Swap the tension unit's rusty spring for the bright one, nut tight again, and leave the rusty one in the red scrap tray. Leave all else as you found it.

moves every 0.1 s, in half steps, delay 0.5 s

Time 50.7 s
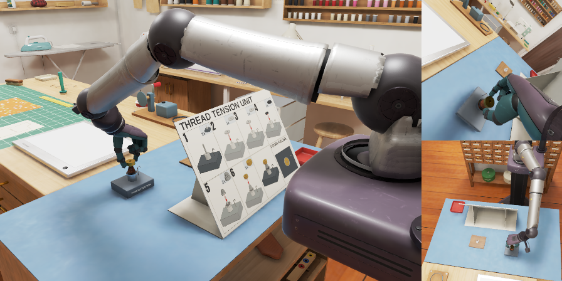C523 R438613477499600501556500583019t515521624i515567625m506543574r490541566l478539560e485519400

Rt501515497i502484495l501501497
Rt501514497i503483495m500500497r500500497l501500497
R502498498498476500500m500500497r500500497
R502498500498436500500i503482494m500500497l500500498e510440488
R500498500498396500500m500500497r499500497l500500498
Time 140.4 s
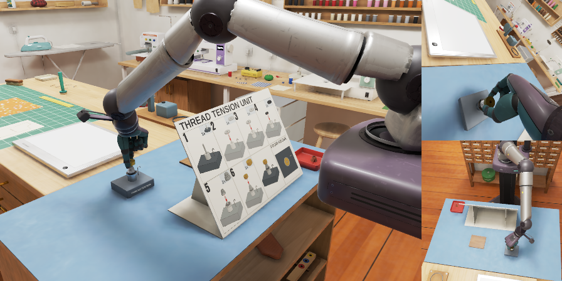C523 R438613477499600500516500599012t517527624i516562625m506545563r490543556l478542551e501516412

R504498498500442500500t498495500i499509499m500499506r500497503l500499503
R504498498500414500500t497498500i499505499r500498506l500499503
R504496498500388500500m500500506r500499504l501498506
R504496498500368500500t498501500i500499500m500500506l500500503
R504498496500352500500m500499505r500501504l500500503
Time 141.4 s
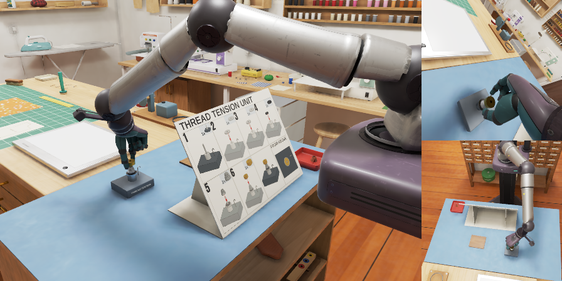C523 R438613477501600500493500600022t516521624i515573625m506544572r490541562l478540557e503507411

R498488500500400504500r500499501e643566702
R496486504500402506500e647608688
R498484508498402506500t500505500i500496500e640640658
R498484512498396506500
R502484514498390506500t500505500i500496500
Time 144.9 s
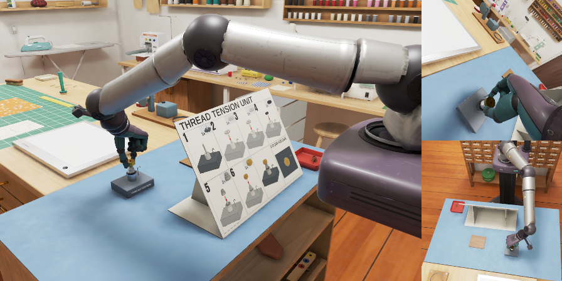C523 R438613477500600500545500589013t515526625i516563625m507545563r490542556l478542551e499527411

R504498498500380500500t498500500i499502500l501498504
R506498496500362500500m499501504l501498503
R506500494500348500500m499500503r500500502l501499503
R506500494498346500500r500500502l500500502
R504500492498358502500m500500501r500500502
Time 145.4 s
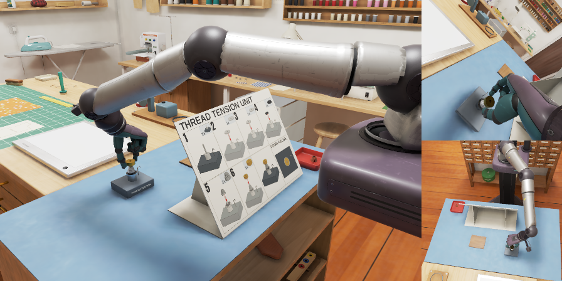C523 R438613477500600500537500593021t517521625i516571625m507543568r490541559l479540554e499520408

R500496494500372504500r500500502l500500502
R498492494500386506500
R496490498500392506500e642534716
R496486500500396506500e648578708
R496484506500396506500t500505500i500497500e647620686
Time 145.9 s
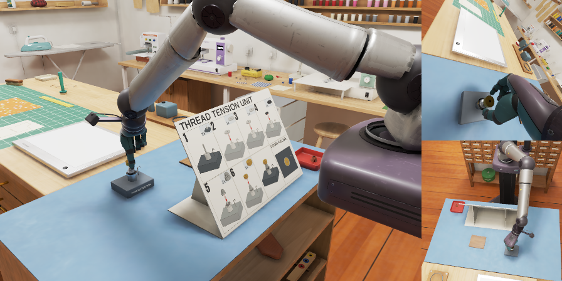C523 R439614477502600499449502586022t515521625i515573625m506543574r490540564l479539558e508500418

R496482508498392506500t500507500i500495500e632652651
R498482512498384506500e595676608
R502486514496392506500t500506500i500495500
R506492512496424506500t500501499i500495500
Rt498502499i500495500
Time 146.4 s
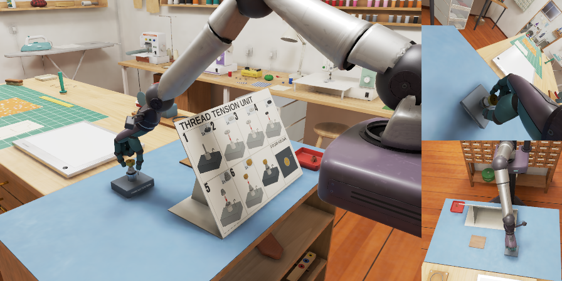C523 R439615475503600500404503528022t515521625i515573625m506543574r490540566l479539560e531506456

R506496506498482504500i500495500
Ri500495500
Rt498503499i500498499
Rt499510498i501492497m500500499r500500499l500500499
Rt500516496i502486495m500500497r500500497l501500497
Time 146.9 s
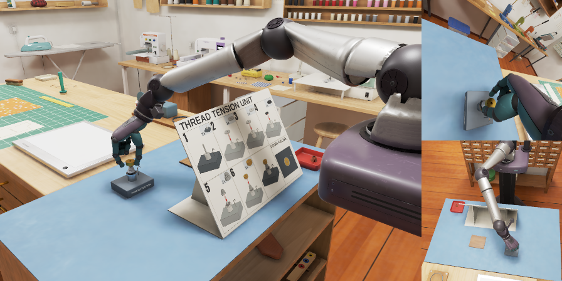C523 R438613475501600501407501464014t518525625i516565626m506543574r490540566l479539560e542530469

R502498502500514500500t500509498i501492498
R500498502500546498500t500510498i501491498m500500497r500500497
R500498500500580498500t500512497i502489497m500500497r500500497l501500497
R500498500500598500500t500514497i502486496m500500497
R502500500500602502500t500516495i502486495m500500497r500500497
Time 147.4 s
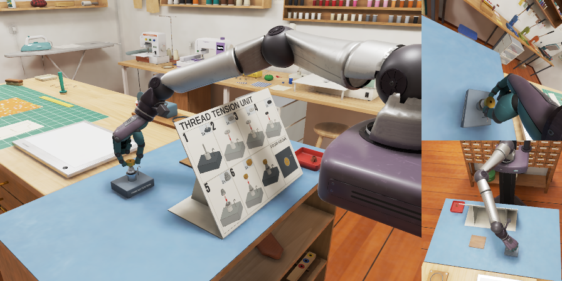C523 R438613476500600500408500460012t517526625i516563625m506543574r490540566l479539559e543532469

R504500502502598502500t500517495i501486495m500500497r500500497l500500498
R506500504500596500500t502517495i502486495m500500497l500500498
R506496506502598500500i502485495m500500497r500501497l500501498e363414310
R506496508502602500500m500500497
R508494508502608500500m500501498l500501499
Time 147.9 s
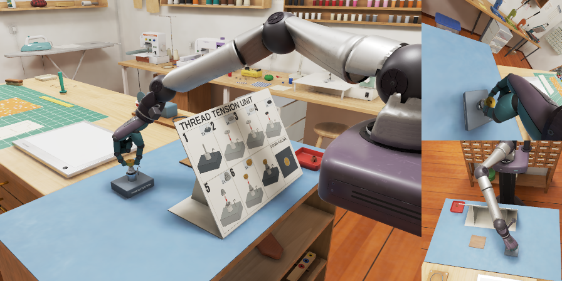C523 R438613476501600500400501497011t516527625i516562625m506544569r490540561l480539555e539514464

R508494508502624500500
R508494508504640500500m500501499r499501499l500501499
R508494504504652498500e424592360
R508494502504654498500e444612417
R508496500504644498500r500502499l500501499e463620475
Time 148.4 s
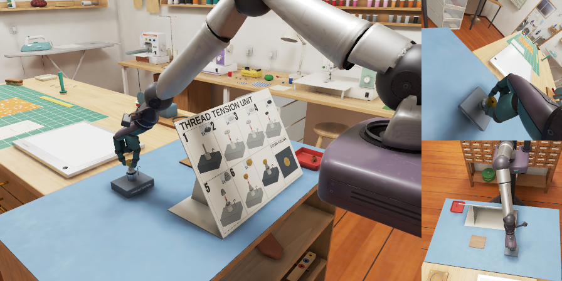C523 R437614476501600499418501558008t516530624i516563625m506544564r491541557l479540552e515498431

R510496496502632498500
R510496494502610496500t499509498i501493498r500501500
R510496494500580496500t501500500i500501500r500499500l500499501
Rt501498500i500503500
R510498494498514498500t501496500i500504500r500499500
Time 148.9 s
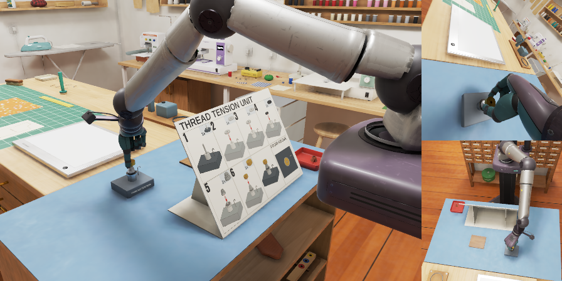C523 R437613477499600499496501600010t520528624i516561625m506545563r490542557l479541551e500513406

R508500496498478500500t499493500i500508500m500499503r500499502l501500502
R504500496498440500500t497493500i499509500m500499507r500497503l501498503
R502500498500410500500t496497500i499507500m500498507r500499506l501499505
R504498498500384500500i499502500m500499507l500499503
R504498496500364500500t498501500m500500505r500500503l500500502
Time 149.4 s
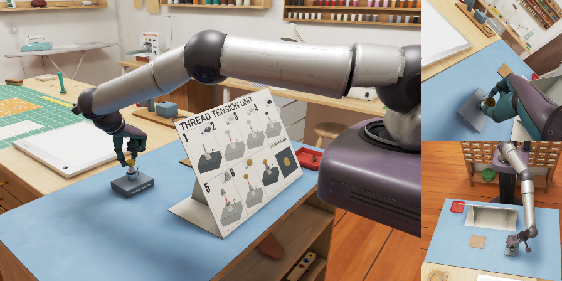C523 R438613477500600501553499585013t520526625i516564625m506545563r490542556l478541551e499529412

R506500496500352500500t499501500r500500502l500500502
R506500494500346500500r500500502
R504500492500354502500r500500502
R502498492500370504500m500500501r500500502l500500502
R500494494500384504500r500500502
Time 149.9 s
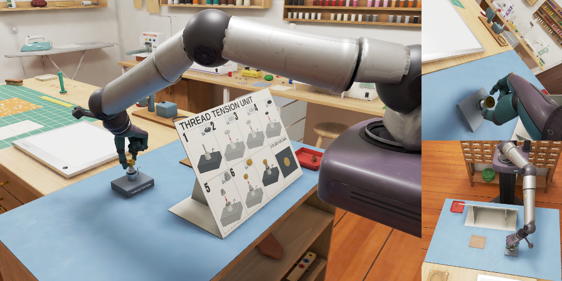C523 R438613477500600500510500599022t516520624i515573625m506543571r490540562l478539556e501512406

R498492496500392504500e638526718
R496488500500394506500l501500501e650568714
R496484504498396506500t500501500i500499500e649608692
R496482508498392506500t500505500i500495500e634648660
R498482510498386506500
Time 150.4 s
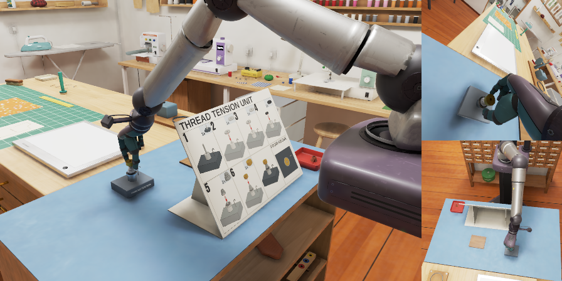C523 R439615476502600499426502567022t515521624i515572625m506543574r490540565l478539558e514498431

R502486512496388506500t500505500i500495500
R506490512496418506500t500505500i500495500
R506494510496452506500t499500500i500495500
Ri500495500
R504498504498492502500i500494500
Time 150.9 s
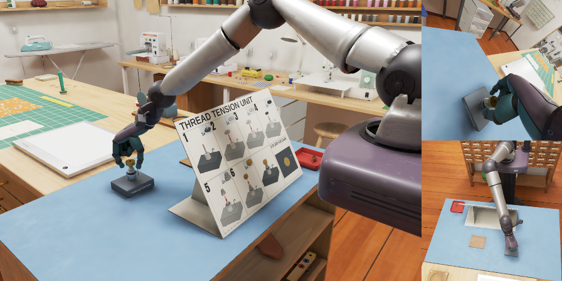C523 R438614474503600501400503503018t516524625i515570626m506543574r490540566l479539560e539516465

Rt499503499i500499499
Rt500509498i501494498m500500499r500500499l500500499
Rt501513497i502490496m500500497r500500497l500500497
R502498500500508500500t501513497i502488497
R500498500500540500500m500500497r500500497l501500497
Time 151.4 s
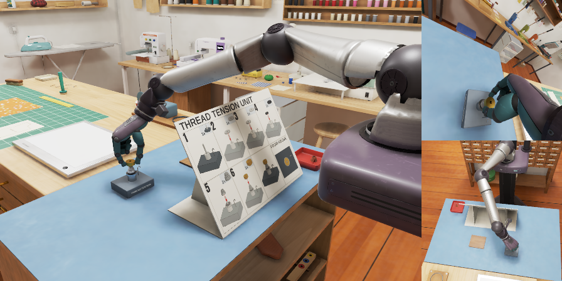C523 R438613476500600500408500461014t516524625i515564626m506543574r490540566l479539560e543531469

R500498500502574498500m500500497r500500497l501501497
R502500500502596498500t500513497i501488496m500500497r500500497
R504500500500600500500m500500497r500500497l500500498
R504500502500598502500t501511497i501491497m500500497r500500497l500500498
R506500504500596502500t502509498i501493498m500500497l500500498
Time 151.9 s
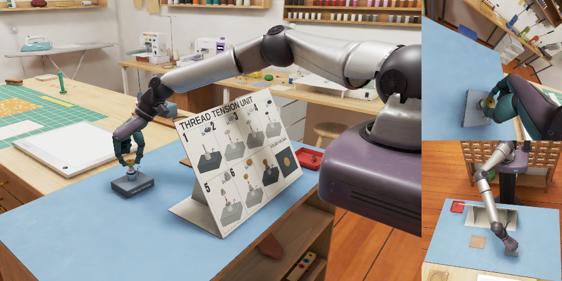C523 R438613476500600500408500462012t516526624i516563625m506543572r490540563l479539557e543530469

R506498506500598502500t503510498i501491497m500500497r500501498l500501498e363410316
R506496508502600500500t502510498i501488496m500500497
R506494510502606500500t501511497i501485495m500501498r500501499l500501499e372484289
R508494508504620500500t500512497i502482494m500501498r499501499l500501499e384524287
R508492508504638500500t500512496
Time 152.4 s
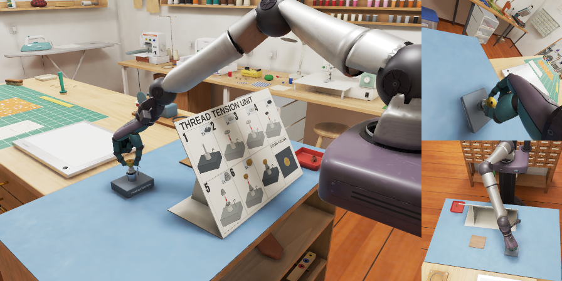C523 R438614475501600499402501520010t515528624i516562625m507544567r490540559l479540553e530505455

R508492506504650498500t498513496m500501499r499501499
R510492504504654498500r500501499
R510494498504646498500t496514496
R510496496504636498500
R510496492502616496500t497510497i501491497
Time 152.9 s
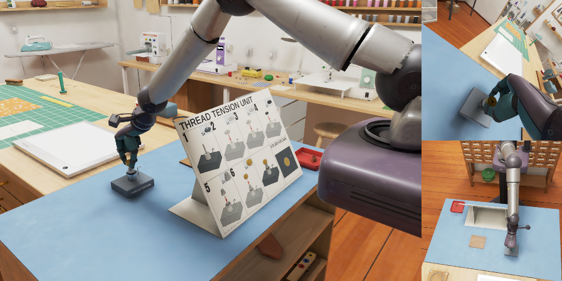C523 R437614476500600498437502578009t519530624i515563625m507544563r490541557l478541551e507501417

R512496492500586496500t500502500i500499500
R512496490498552496500t502499500i500502500
R510498492498520498500t501496500i500504500
R508502492498486498500t500493500i500508500m500500502r500499502l500499501
R504502496498448498500t497493500i500508500r500497503l501498503
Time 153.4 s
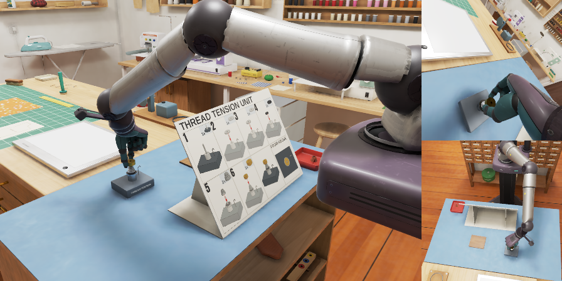C523 R437613478498600500527500596010t519528624i516561625m507545562r490542556l478542551e499522407

R502500498498416500500t496497500i500507500m500498507r500499506l500498505
R504498498500390500500i499503500m500498508l500499503
R504498498500368500500m500499508r500500503l500500502
R506498496500354500500t499501500i500499500r500500502l500500502
R506500494500346500500t499500500r500500502
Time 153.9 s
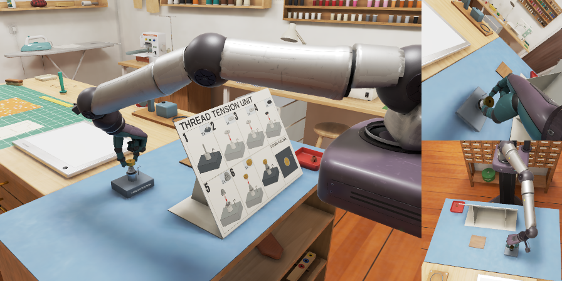C523 R438613477500600501550500587019t520523625i515568625m507545563r490541557l478541552e499526409

R506500494500352502500t499500500m499500501r500500502
R502498494500366502500r500500502l501500502
R500496494500380504500m500500501r500500502
R496492496500390504500m500500501e636516720
R496488498500394506500l500500501e648556714
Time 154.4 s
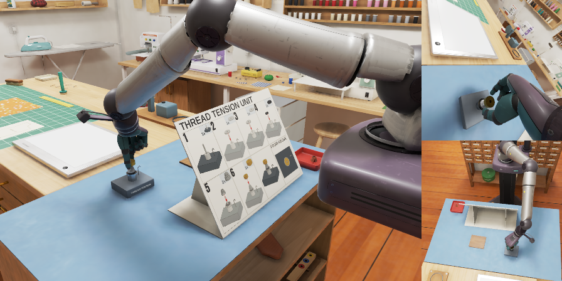C523 R438613477501600499475501597022t516521624i515573625m507543573r490540563l478539556e503505409

R496484504498398506500e649598696
R496482506498394506500t500505500i500495500
R498482510498386506500
R502486512496384506500t500505500i500495500
R506490514496410506500t500505500i500495500
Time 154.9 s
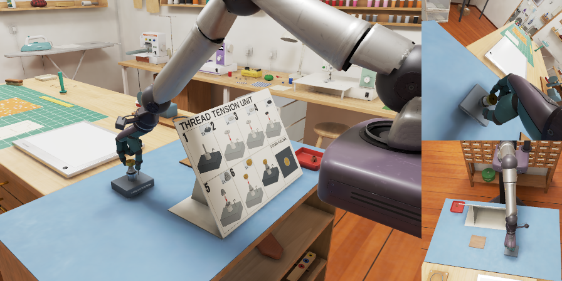C523 R439615475503600500411503546021t515521624i515572625m506543574r490540566l479539559e523501445

Rt499500500i500495500
Ri500495500
Ri500495500
Ri500495500
Rt500506499i500496499
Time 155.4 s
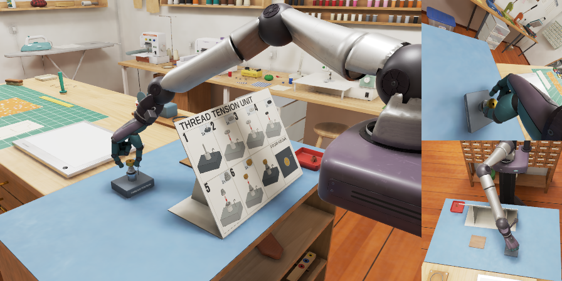C523 R437614475502600501403502475016t516525625i515568625m506543574r490540566l479539559e542526468

R504500502500506500500t500511498i501493498m500500498r500500498l500500499
R502500502500538500500t501515497i502488496m500500497r500500497l501500497
R500500500502574500500t501515496i502487495
R500500500500598500500t501515496i502486495m500500497r500500497
R502500500500604500500t500513497i501488496m500500497r500500497l501500498
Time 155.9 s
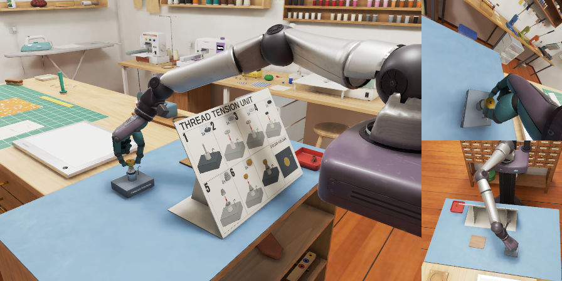C523 R438613476500600500408500460014t515524625i515563626m506543574r490540566l479539559e542531469

R504500502500602502500t501515496i502488496m500500497l500500498
R504498506500600500500t501509498i501493498m500500497r500500497l500500498
R504498508502600500500t502510497i502491497m500500497l500500498e361416312
R504494510502602500500t502510497i501488496m500500497r500501497l500501498e364452294
R506494510504610500500t502512497i502485495m500500497l500501498e372492285
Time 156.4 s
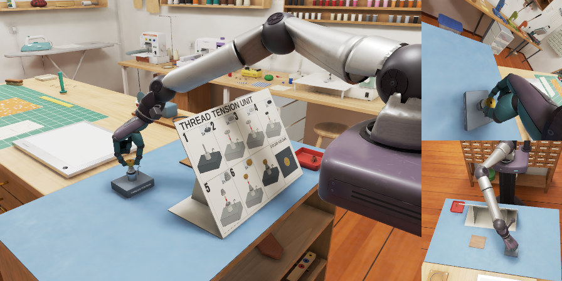C523 R438614476501600500400501494011t516526624i516561625m506544571r490540562l479539556e539515464

R506492510504626500500t501513497i502483495m500500497l500501498e384532287
R506492510504642500500r500501498
R508492508504652500500m500501498l500501499
R508494504504652498500t497515496i502484494r499501499
R510494500504642498500t497517495r499502499
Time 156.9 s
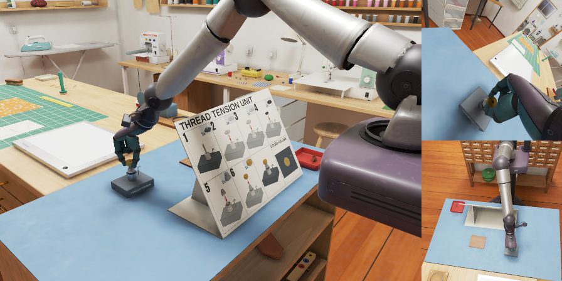C523 R437614476501600498418501557009t516529624i516562625m506544566r490540558l479540553e514499431

R510496498502630498500
R510496496502610496500t499510498i501493498r500501500
R510496494500580496500t501501500i500500501r500499500
R510498494500548496500t502498500i500503500
R510500492498516498500t502496500i499504500r500499500
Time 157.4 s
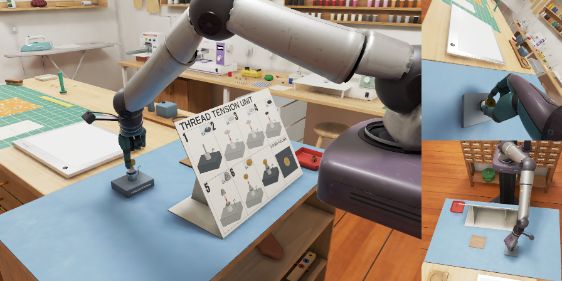C523 R437614478499600499496501600010t519526625i517559625m506545563r490542556l478541551e500514406

R508502494498484498500t500492499i499511499m500500502r500500502l500499501
R506502496498446498500t498493500i499512500m500499506r500499504l501498503
R504500498498416500500t497498500i499510500l501498505
R506498498500390500500t497502500i499504500m500500506r500499506l500500504
R506498496500370500500i499500500m500500506l500500503
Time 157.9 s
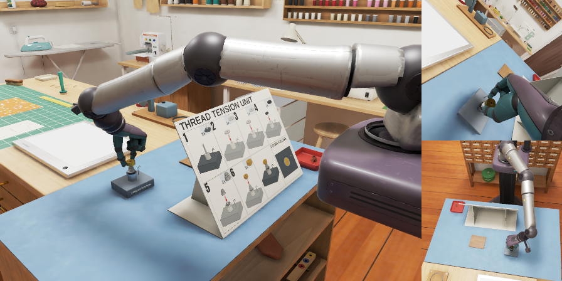C523 R438613478500600501553499585013t519525625i517561625m506545563r490542556l478541551e499531412

R506498494500354500500r500499504
R506500494500346500500m500500503r500500502l500500502
R506500492500352502500r500500502
R504498492500366502500m500500501l500500502
R500494492500382504500
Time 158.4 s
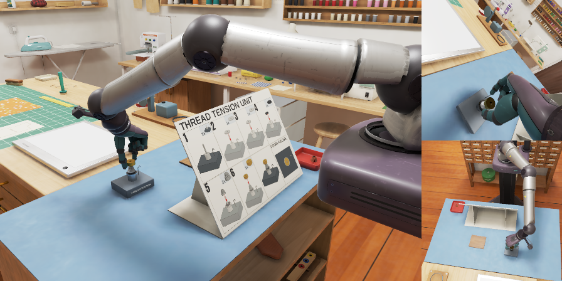C523 R438613478500600500513500599023t516520625i515573625m506544570r490541562l478540556e500514405

R496490496500390504500e636516718
R496488500500394506500e648558714
R496486504498396506500l501500501e649598694
R496484506498394506500t500505500i500496500e638636664
R498482510498386506500
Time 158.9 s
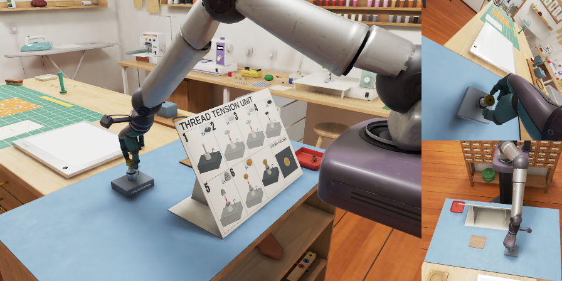C523 R439615477502600499428502569022t515521625i515573625m506544574r490540566l478540559e513499429

R502484512498384506500t500505500i500495500
R506490514496412506500t500505500i500495500
R508494510496446506500t499500499
Rt499500499i500495500
Ri500495500
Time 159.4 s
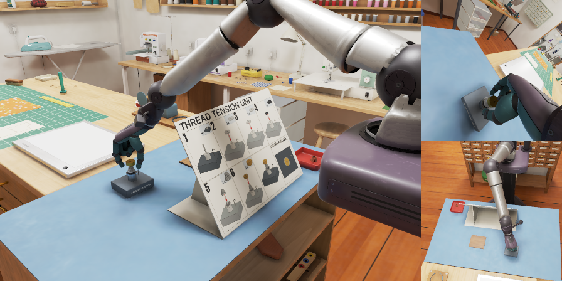C523 R438615475503600501400503506019t515523625i515571625m506543574r490540566l479539560e538515464

Rt499500500i500495500
Rt500506499i501495498l500500499
Rt500510498i501491497m500500497r500500497l500500497
R504500502500506498500t501513497i502488496
R502498500500538498500m500500497r500500497
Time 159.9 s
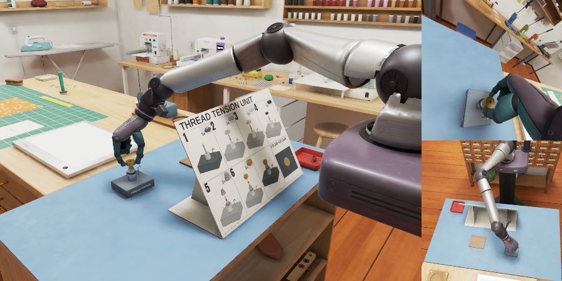C523 R438613476499600500408500461015t516524624i515565626m506543574r490540566l479540560e542530469

R500498500500574498500t500512497i502487496m500500497r500500497l501501498
R502500500500598500500t500513497i502486496m500500497l501501498
R504500500500604500500m500500497r500500497l501501498
R504500500502602502500t502514497i502486496m500500497r500500497l500500498
R506500504502600502500t503513497i502488496m500500497l500500498
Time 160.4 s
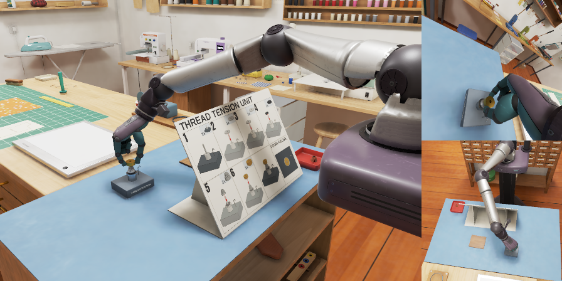C523 R438613476500600500407500464013t516526624i515564625m507544571r490540563l479540557e542529469

R506498506502600502500t503514497i502486496m500500497r500501497l500500498e361412310
R506494510502604500500i502484495m500500497l500501498
R506494510502610500500t501512497i502484495l500501498
R508494510502626500500i502484495m500501498r500501499
R508492508504640500500e403570307
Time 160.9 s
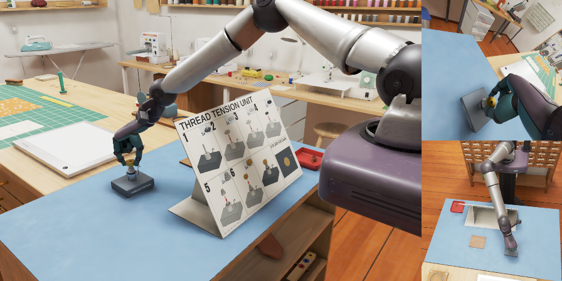C523 R438614476501600499404501527010t515529624i516563625m507544567r490540559l479541554e529505454

R508492504504652498500e424598352
R508492502506654498500t495513496i502484494r499501499e446616411
R508494500504644498500
R508496496504632498500
R510496494502610496500t499509498i501494498
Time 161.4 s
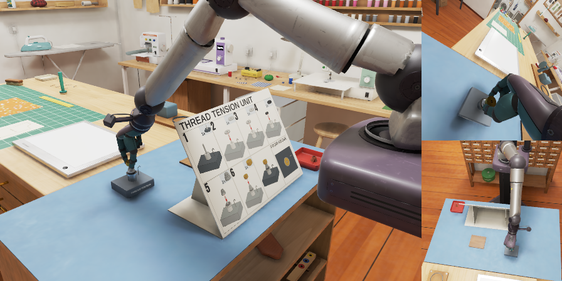C523 R438614477500600498448502585010t520529624i516563625m507545563r490542557l478542551e506502415

R510496492500580496500t503501500i500501501r501500500
Rt503499500i500503501
R510498492498514498500t502497500i500505501
R508500494498480498500t500494500i500509500m500500502r500499502l500499501
R506502498498444500500t498495500i500509500m500499507r500497503l501497503
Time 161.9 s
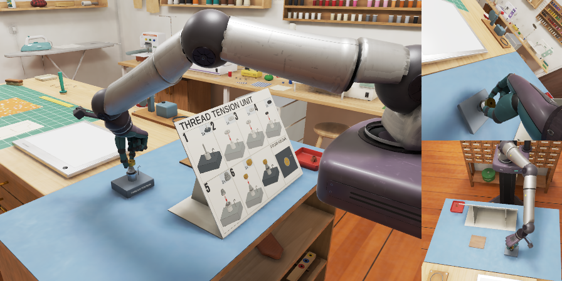C523 R438614478499600501537500593011t516526624i516560624m507545563r490542556l478542551e499523407

R504500498500414500500t497498500i499506500m500498508r499499506l500498505
R504498498500388500500m500499507r499499504l500499503
R504498496500366500500t498501500m499500505r500500503l500500502
R504498496500352500500r500500502l501500502
R506500494500346500500r500500502
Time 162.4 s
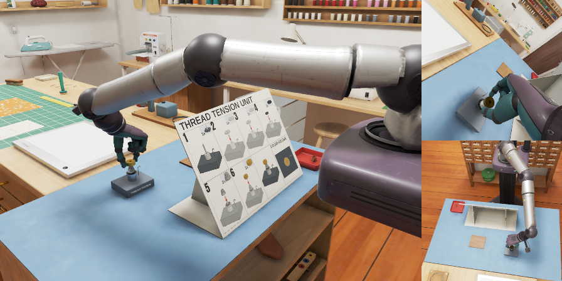C523 R438613477500600500545500589021t518521625i516570625m507544565r491541558l478540552e499526409

R504500494500354502500r500500502
R502498494500368502500m500500501r500500502l500500502
R498494494500382504500r500500502
R496490496500390504500r500500502l500500502e638518718
R496486500500394506500e648558710
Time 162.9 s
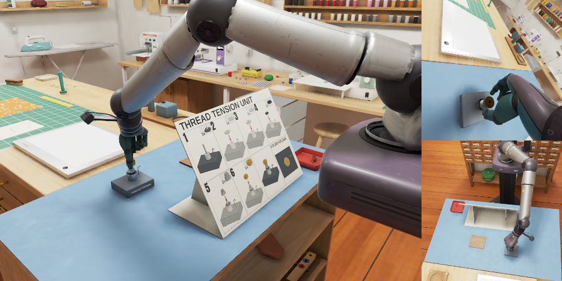C523 R439614477501600499464501593022t516521625i515573625m506543573r490540563l479539557e503505409

R496484504500396506500
R496482506498392506500t499506500i500495500
R498484510498386506500
R502486512496386506500i500494500
R506490514496414506500t500501500i500494500
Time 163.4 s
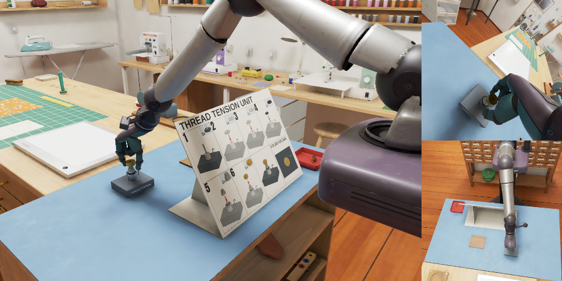C523 R439616475503600500408503538022t516521625i515573625m506543574r490540566l479539559e524501446

Ri500494500
Rt499501499i500494500
hold
Rt500508498i501494498m500500499r500500499l500500499
Rt501514497i502488496m500500497r500500497l500500497
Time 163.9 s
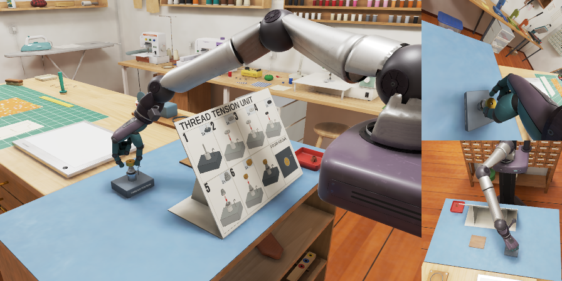C523 R438614476501600501405502469015t516524625i515567626m506543574r490540566l479539560e541526468

R504500500500508500500t502518496i503483494l501500497
R502498500500540500500m500500497r500500497
R502498500502576500500m500500497r500500497l501501498
R502500500500600500500t501517495m500500497l501500498
R504500498500604500500m500500497r500500497l500500498
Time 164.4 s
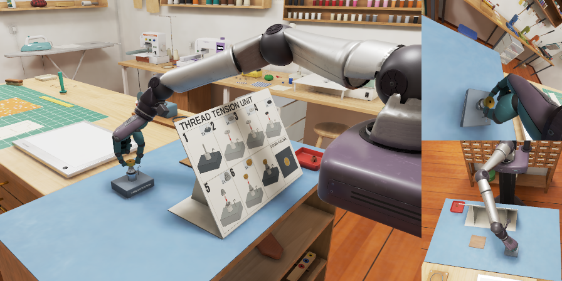C523 R438613477500600500408500460013t515526624i515564626m506543573r490540565l479539559e542530469

R504502500500602502500t502518495i502483494m500500497r500500497l500500498
R504500502500600502500
R506498506502602500500m500500497r500501497l500501498e359418306
R506494510502604500500
R508494510504612500500
